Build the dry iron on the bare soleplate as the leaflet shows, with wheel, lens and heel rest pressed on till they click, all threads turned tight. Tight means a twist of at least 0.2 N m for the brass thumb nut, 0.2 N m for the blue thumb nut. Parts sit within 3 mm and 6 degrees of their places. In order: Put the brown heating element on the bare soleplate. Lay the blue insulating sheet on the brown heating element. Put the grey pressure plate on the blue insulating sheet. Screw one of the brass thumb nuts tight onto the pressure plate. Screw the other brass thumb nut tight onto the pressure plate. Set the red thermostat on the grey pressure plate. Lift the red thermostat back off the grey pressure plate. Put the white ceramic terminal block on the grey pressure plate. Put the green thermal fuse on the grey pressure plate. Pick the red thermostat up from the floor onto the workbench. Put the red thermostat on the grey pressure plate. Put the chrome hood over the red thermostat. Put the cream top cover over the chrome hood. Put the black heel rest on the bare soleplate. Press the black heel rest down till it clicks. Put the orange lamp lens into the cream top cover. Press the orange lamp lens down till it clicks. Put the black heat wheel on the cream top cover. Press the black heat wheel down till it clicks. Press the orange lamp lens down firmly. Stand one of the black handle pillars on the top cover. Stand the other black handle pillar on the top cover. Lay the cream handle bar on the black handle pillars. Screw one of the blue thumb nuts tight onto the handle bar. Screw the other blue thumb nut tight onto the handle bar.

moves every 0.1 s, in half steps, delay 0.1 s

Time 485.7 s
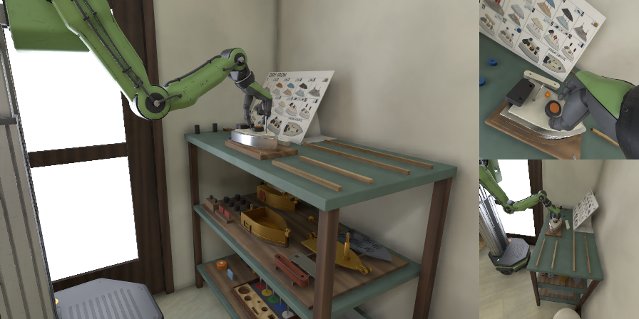C515 R514542514492600500586507551028t515517624i515576625m506544574r490540566e443520462

R485496492487490512500
R492498496
hold
hold
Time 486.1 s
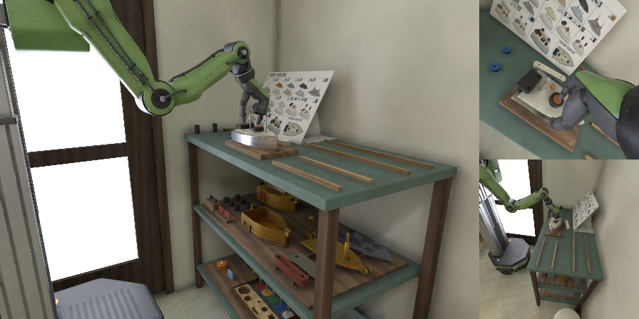C515 R511541512485598491582517554028t515517624i515576625m506544574r490540566e445519464

hold
hold
R500500500500500500500
hold
R502502499
hold
R500500500
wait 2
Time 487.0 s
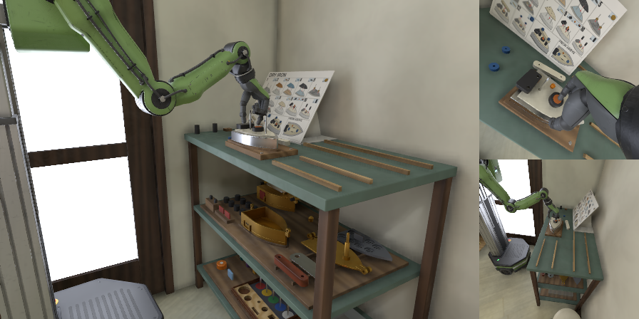C515 R511541512485598491582517554028t515517624i515576625m506544574r490540566e445519464

hold
R499502503
R499506503
R498508501
R497510499
R497512499
